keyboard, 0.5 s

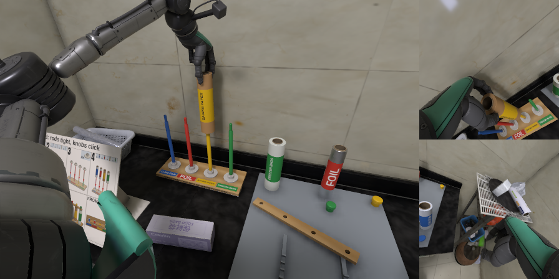R 465 232 -51, 0 100 0, 80 0 60, 11, tips 14 28 124, 15 65 125, 7 44 74, -10 41 66, -22 39 60. L -25 164 628, -1 100 0, -40 0 -92, 41, tips 15 -18 124, 24 -74 125, 7 -75 125, -10 -43 56, -22 -42 51. Base. Head 45 28. Camera 1363, -3 53 85, 100 6 0

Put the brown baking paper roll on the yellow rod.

L> f102 x15
